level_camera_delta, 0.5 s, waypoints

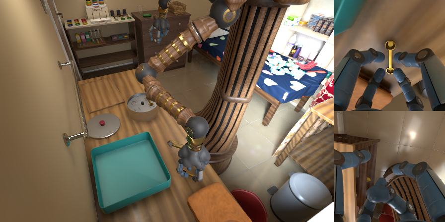R -55 578 1522, -13 99 3, 97 14 -19, 19, tips 0 -64 179, 23 0 179, 0 -26 113, -22 -1 179. L 124 762 421, 3 100 -8, -34 8 94, 34, tips 0 27 179, 27 0 179, 0 -27 179, -27 0 179. Base. Camera 798, 1 67 74, 100 -1 0

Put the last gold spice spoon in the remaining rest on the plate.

R500500500500500500499t500500500i500500500m500500500r500500500 L498519502500500500499t500500500i500500500m500500500r500500500 B500500500
